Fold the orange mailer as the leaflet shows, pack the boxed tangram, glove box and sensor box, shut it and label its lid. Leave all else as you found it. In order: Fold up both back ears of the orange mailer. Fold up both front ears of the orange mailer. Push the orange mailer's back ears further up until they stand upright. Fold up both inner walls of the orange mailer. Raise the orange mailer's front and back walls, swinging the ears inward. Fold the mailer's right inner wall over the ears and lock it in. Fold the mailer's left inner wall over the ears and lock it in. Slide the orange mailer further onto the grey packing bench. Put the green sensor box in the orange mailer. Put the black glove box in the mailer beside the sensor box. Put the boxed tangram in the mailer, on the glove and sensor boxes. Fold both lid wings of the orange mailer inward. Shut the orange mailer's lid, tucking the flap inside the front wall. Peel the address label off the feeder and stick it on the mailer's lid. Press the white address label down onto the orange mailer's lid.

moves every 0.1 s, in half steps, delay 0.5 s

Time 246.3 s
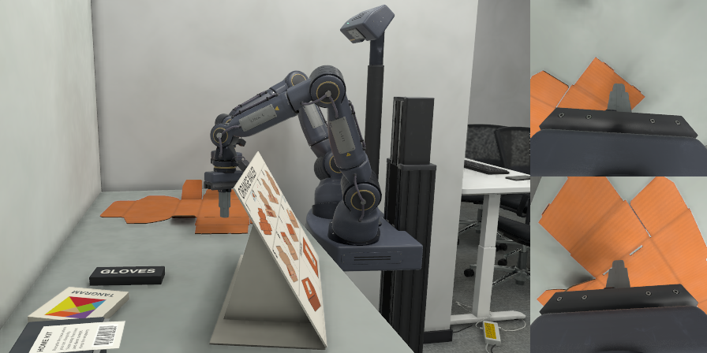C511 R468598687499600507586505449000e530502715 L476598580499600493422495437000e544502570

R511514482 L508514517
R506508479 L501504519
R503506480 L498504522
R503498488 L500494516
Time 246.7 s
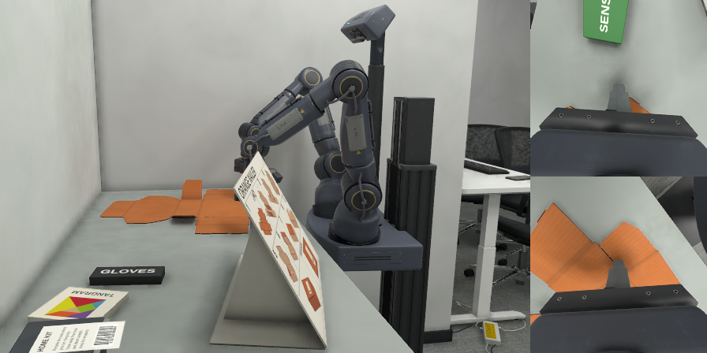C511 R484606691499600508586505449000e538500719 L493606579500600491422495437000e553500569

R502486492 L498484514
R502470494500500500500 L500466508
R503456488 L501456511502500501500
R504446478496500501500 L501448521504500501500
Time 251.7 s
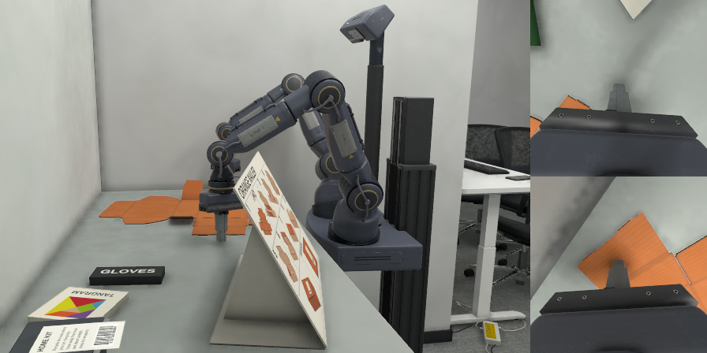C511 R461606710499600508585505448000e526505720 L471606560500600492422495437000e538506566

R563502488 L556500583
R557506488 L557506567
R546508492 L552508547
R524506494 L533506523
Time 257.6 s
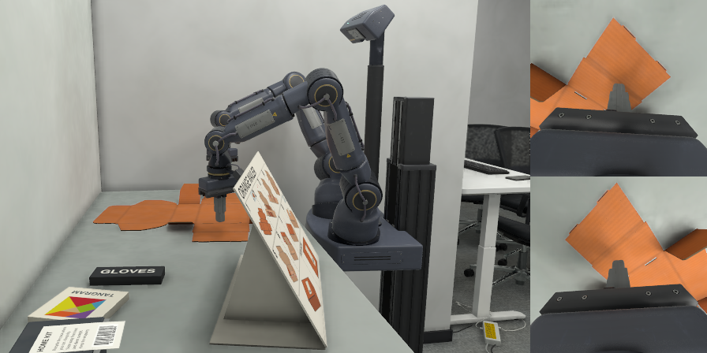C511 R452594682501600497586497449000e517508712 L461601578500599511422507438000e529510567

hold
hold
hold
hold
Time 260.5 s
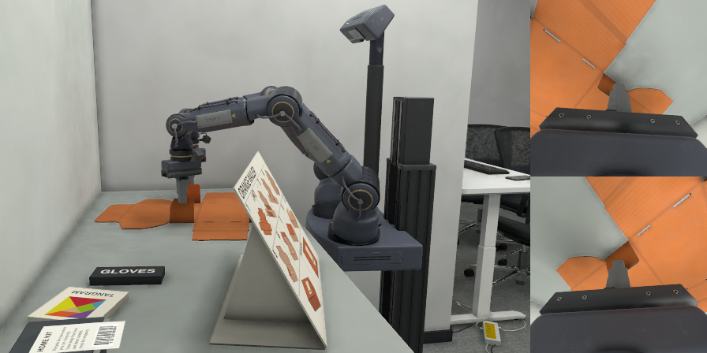C511 R432591667500600500586500449000e503517699 L437591597500600500422500437000e513517583

R573542605504500499500 L587540407496500499500
R554550570504500501500 L565550437496500499500
R530552533502500501500 L537554471
R513536512 L515536492
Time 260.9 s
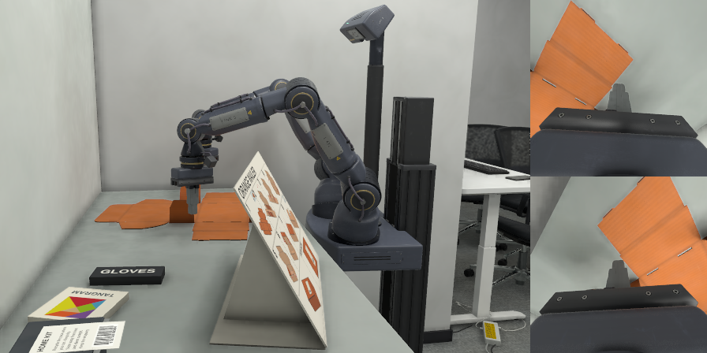C511 R444594695500600506586503448000e517508714 L453594572500600495422497437000e528509571

R507516504 L505514497
hold
hold
hold
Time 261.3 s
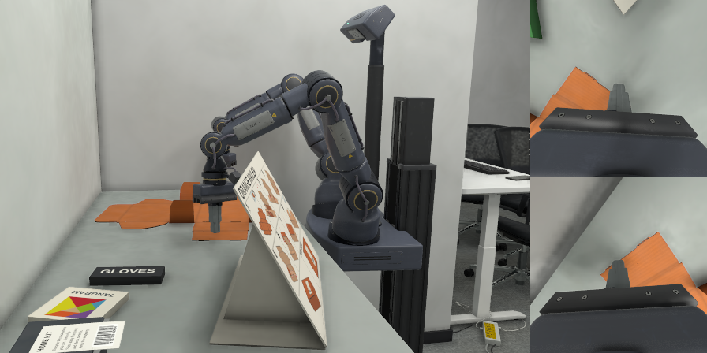C511 R456602712499600508586505449000e524506720 L467602556501600492422496437000e536507567

hold
R504506509 L498506514
R504512516500502500500 L495512526500502500500
R505512512 L495512528
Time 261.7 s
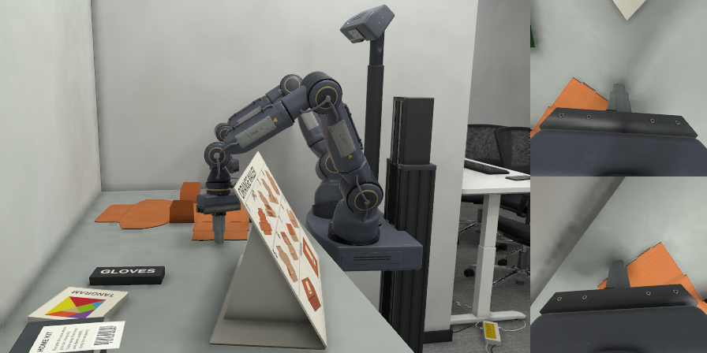C511 R458607713500600509586505449000e523507720 L469607555501600492422496437000e535508566

R503506497 L497506518
R503506490 L499506518
R504504485 L499506520
R503496480 L500496515
R504484478 L500484506
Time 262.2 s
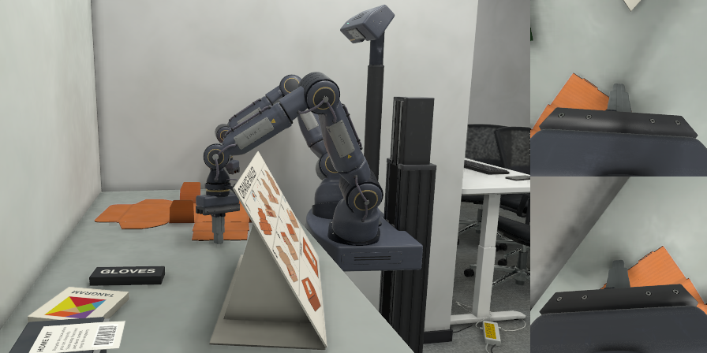C511 R458608715500600508585505448000e523507721 L468608558501600491422496438000e533508567

R503466480 L503466495
R503450472 L502452499
R505440460496500501500 L501442513506500502500
R505438450490500499500 L499438533510500503500
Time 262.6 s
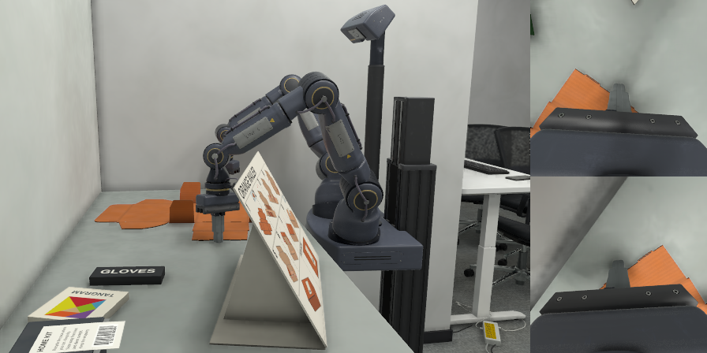C511 R458608713500600509585505448000e523507720 L467608561501600491421496438000e533508568

R505442433485500500500 L499440558514500502500
R507454421484500500500 L496452578514500502500
R506472406 L495470590510500501500
R506494406 L496492592506500500500
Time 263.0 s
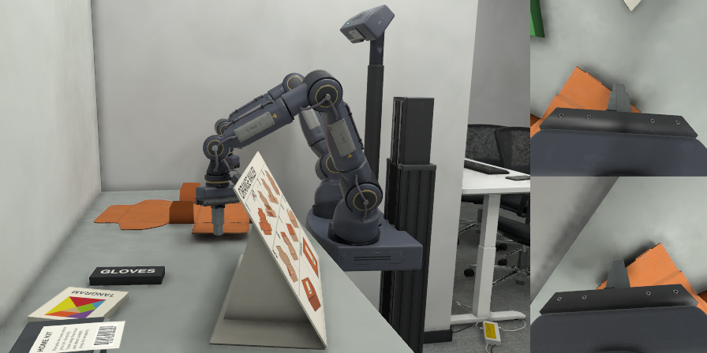C511 R459601710500600509585505448000e525505720 L468601560501600491422495438000e536507568

R506510406498498499500 L496510592
R507526413 L497528588
R506548423 L498548578
R507552444 L499552558
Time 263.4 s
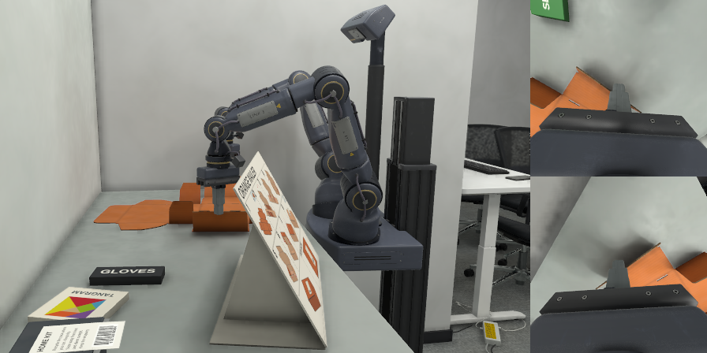C511 R460590695500600501585500447000e529503718 L467590573500600499422499438000e540504570

R502508492 L502508509
R500456539498498501540 L504458462502504501540
R497440582491486502540 L507442419507516504540
R496462598484470504540 L507464403515532506540
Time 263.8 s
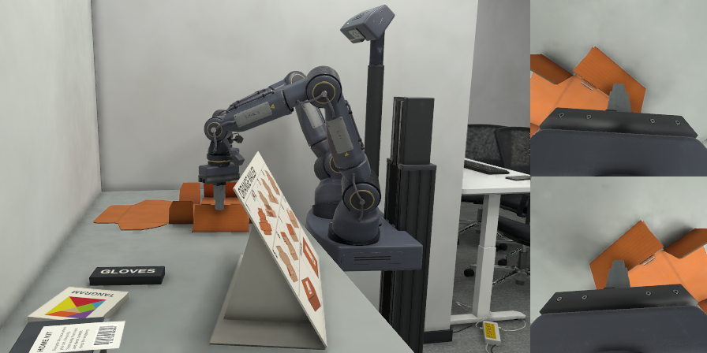C511 R460594679500600500585500448000e525504713 L466594589500600500422500438000e537504573

R496498592478454504540 L508496409521544508540
R498524568476446506540 L507522429525552509540
R501548535473444507540 L505546464526556511540
R502560507473446507540 L503560495524554511540
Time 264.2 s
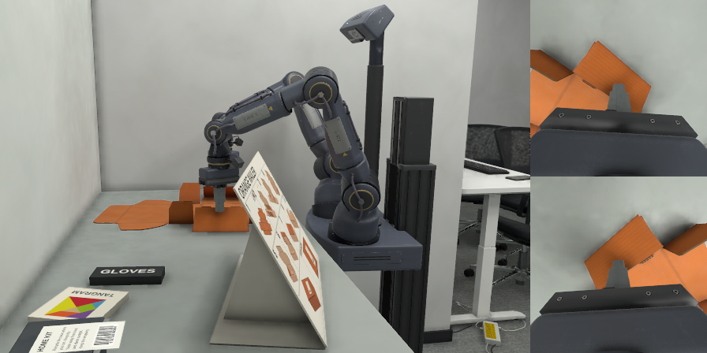C511 R460593680500600499586500449000e524504712 L466593588500600501421501439000e536504574

R505568483480458505540 L503568521519542507536e468524481
R506570469489472503526 L501568533513528506500e465522491
R506546462495488503500 L501542535
R506518462 L501514533501504502500
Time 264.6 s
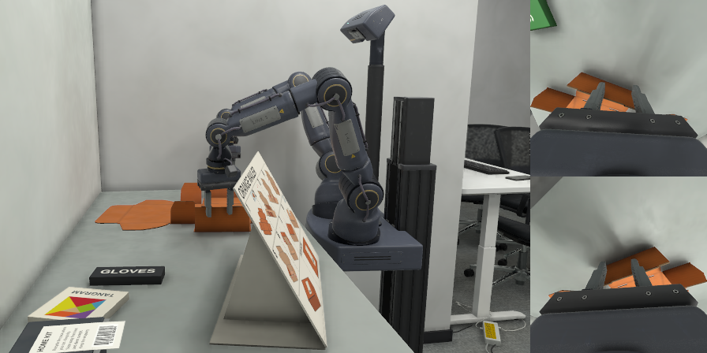C511 R459595697500598481599497484059e529505724 L467595571497598519404503472064e541506563

R503490474 L501496527
R502472486 L501482519
R501456488499500502500 L500464516
R503446480 L501448521
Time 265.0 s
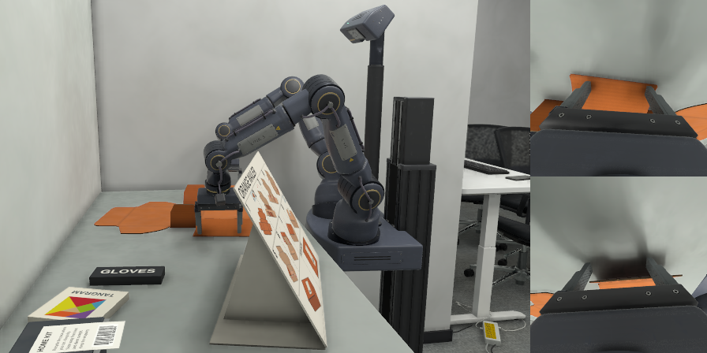C511 R460607693503596471600498506100e523509727 L467606575498596529400500494099e535510560

R503442466 L498440537
R506438448 L498436553
R506446425 L497444574
R506456423 L496456578
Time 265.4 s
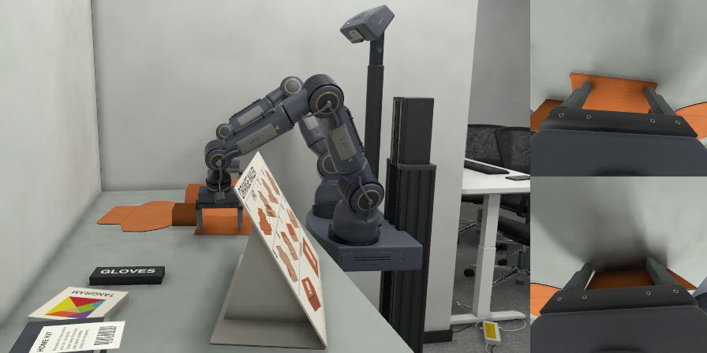C511 R460603688502596471600500506100e525508726 L467603579499596529400501494100e537509562

R503486480 L501486521
R499506549 L505504452504500499500
R498496578496500499500 L507482421523500500500
R501472565494500500500 L505442441539500502500
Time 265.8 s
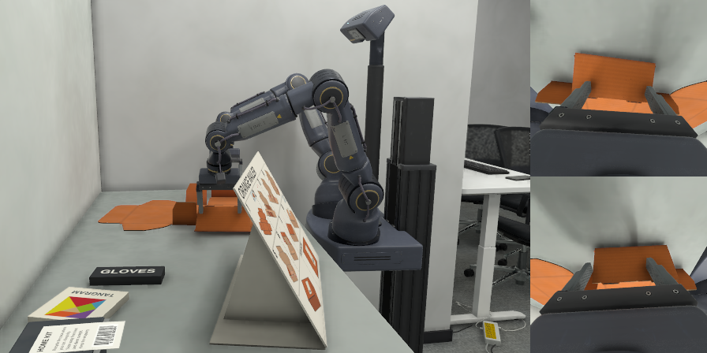C511 R461591678502596471600500506100e527505723 L466591590498596529400500494100e540506565

R517448538499500502500 L502412494540500505500
R533436517510500503500 L501410550530500504500
R546438498516500502500 L499442597520500501500
R554446485520500503500 L495476625515500500500
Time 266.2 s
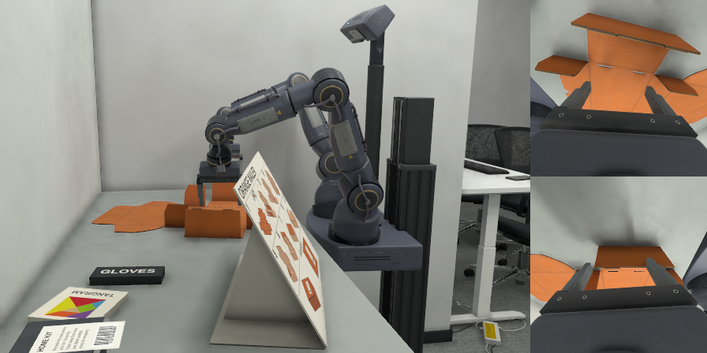C511 R461589682503595470600499506100e529505724 L467588586499594535400501494100e541506563

R557466472521502506500 L495500635511500499500
R560480460518502509500 L496504638510500501500
R561492456516500510500 L497504634510500501500
R562496454515500512500 L496508631510500501500
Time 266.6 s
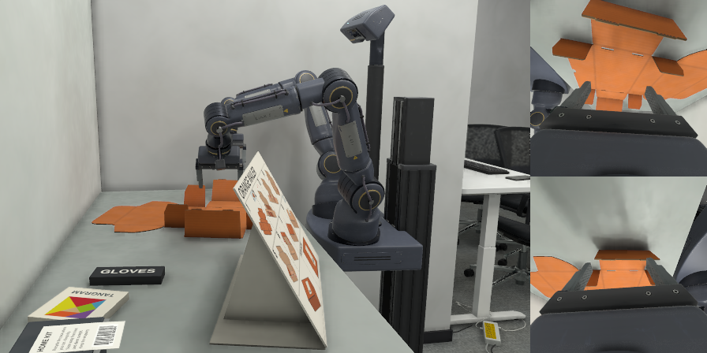C511 R466577686501597474600500506100e538502724 L466572593497584555400500494100e545505562

R560502454515502512500 L496530623508500502500
R558508453516502510500 L497556611506500502500
R547528463512500507500 L499580597
R533550476507500504500 L498590584
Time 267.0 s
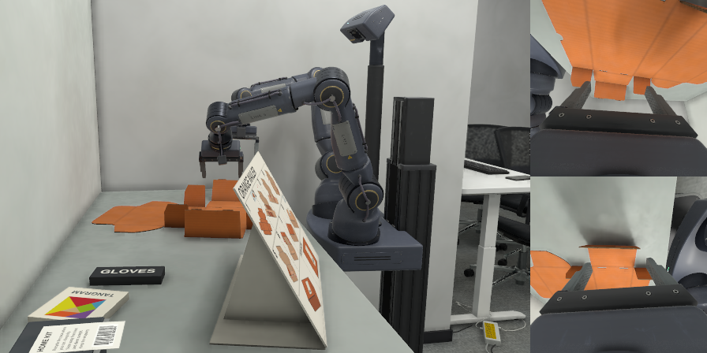C511 R478573679495599487600505506100e548499724 L465573620497579561400501494100e540505566

R518558488503500503500 L500586570
R507548496 L500568554
R502528499 L500538529
Le493502511
